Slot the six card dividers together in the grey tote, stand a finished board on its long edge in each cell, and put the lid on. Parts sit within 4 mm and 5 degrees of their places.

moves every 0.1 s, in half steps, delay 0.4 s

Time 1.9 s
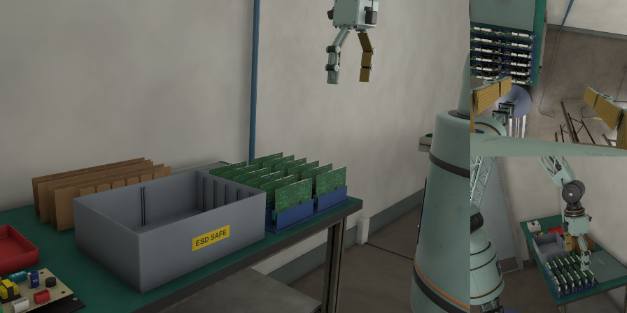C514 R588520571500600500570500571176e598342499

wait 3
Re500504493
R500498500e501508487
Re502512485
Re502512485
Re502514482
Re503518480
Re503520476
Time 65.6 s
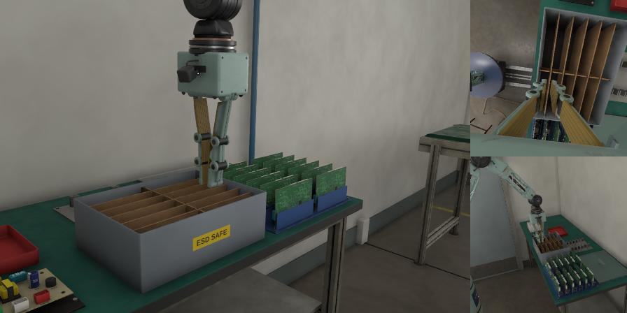C514 R493559451500600500428499569012e565392415

B430500500
B432500500
B435499500
B439499500
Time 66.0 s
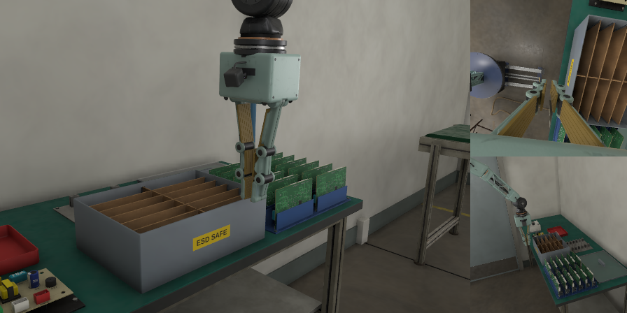C514 R514559430499600501428499569012e586392394

B444500500
B449500500
B455500500
B461500500
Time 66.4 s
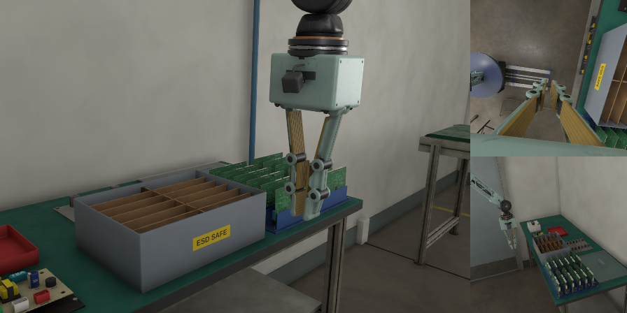C514 R534559411499600501428499569012e607392375

B468500500
B475500500
B483500500
B491500500
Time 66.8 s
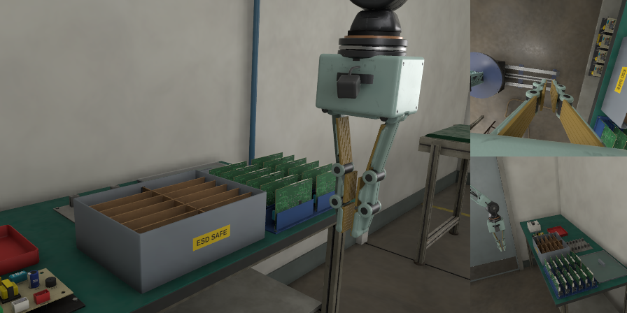C514 R548559397499600501428499569012e622392359

hold
hold
hold
hold
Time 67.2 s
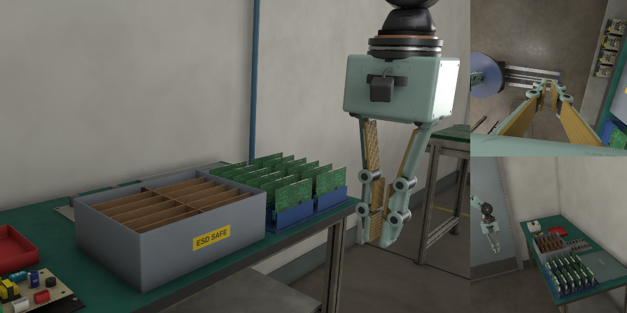C514 R555559390499600501428499569012e630392352

hold
R493500524501506503540
R484500549500514507540
R473500578498522511540
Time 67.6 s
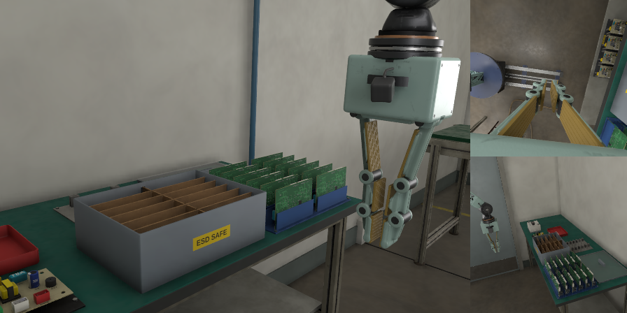C514 R555559390499600501428499569012e631392351

R466500597499528513540
R463500606499530516540
R464502609501530517534
R462500611503530518500
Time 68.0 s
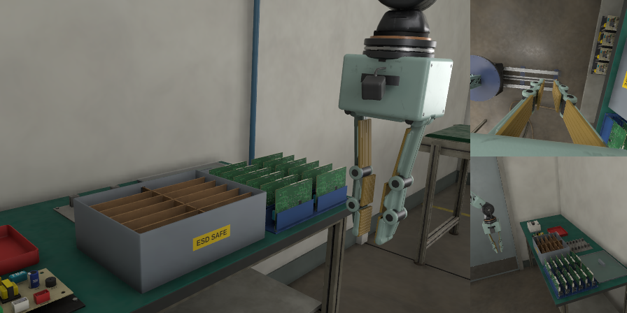C514 R553560396497600501433497574030e630393354

R462502611503532518500
R464500609503532518500
R464500609503532518500
R461500610506532518500
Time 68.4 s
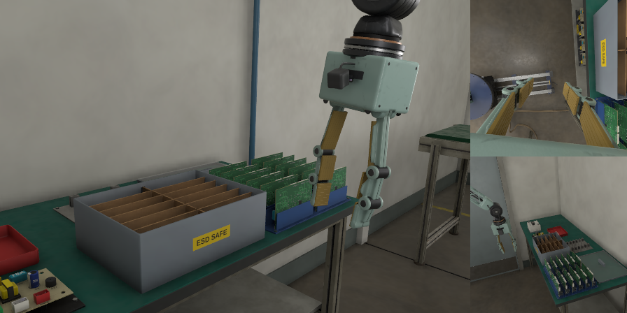C514 R545559418487599501450493586086e630397365

R462500611506532518500
R462500608505532519500
R464500609503532518500
R461500610503532518500
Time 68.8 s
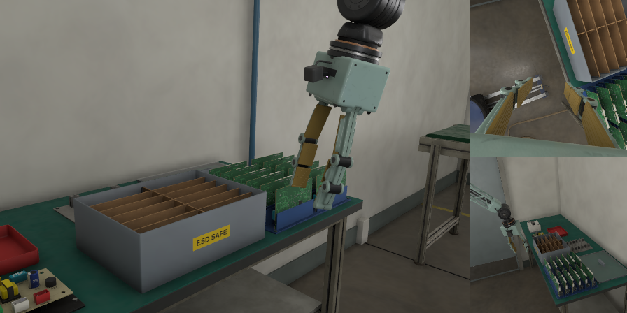C514 R538560440477597504472489595086e629403377

R462500611505532519500
R462500611505532519500
R462500608506530518500
R461500610506532518500
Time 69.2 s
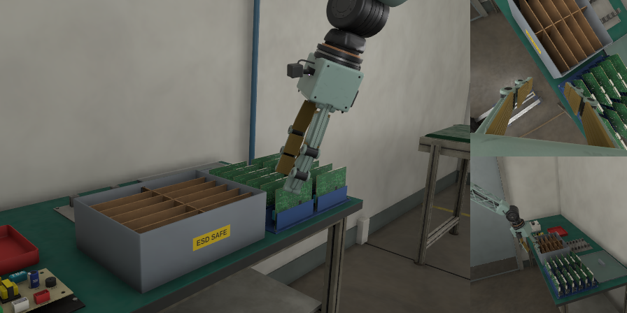C514 R530559462469594510495488599086e627411387

R461500610505532519500
R462500608505532519500
R462500611505532519500
R459500609505532519500
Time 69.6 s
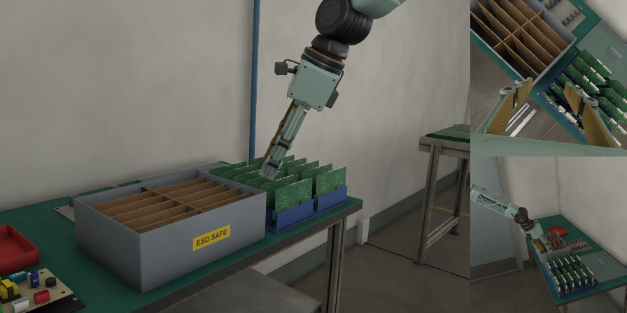C514 R522560485462591518518488598086e625420397

R461500610505532519500
R461500610505532519500
R462500608506532518500
R465500598506532518500
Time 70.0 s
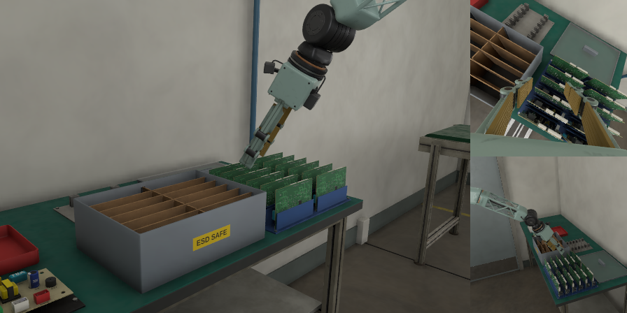C514 R514560507458587527541492591086e622431406

R467504585506530518500
R477516561506520513500
R485528536
R493522515
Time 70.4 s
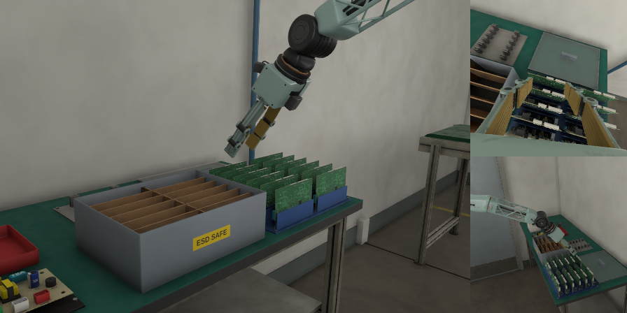C514 R507560529456582536560497580086e618446416

hold
hold
hold
R496518500
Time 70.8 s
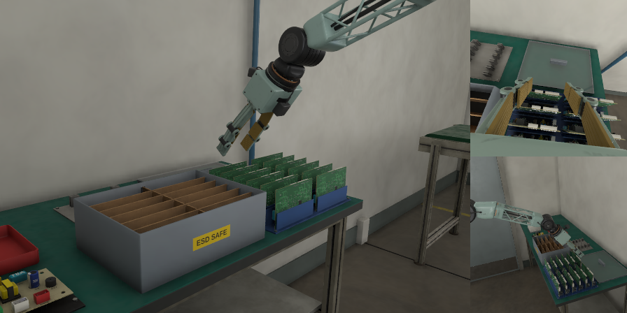C514 R503563541456579542569500572086e614458421

R493534503502500501500
R493542503
R497532501
R500516500
